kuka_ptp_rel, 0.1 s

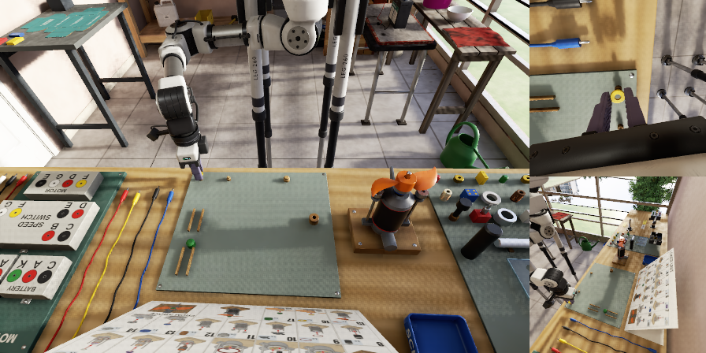R joints 101 86 -91 118 -94 91 -83, 562 -282 33, 0 0 -100, -98 -18 0, 21. Torso joints 605. Base. Camera 1071 -28 582, -67 -9 -74, -7 100 -6

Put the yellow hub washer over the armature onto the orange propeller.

PTP_REL {A1 -1.16, A2 0.76, A3 1.95, A4 0.92, A5 1.63, A6 1.31, A7 1.21}
GRIP(18.3)
SET_torso({t1 3.3})
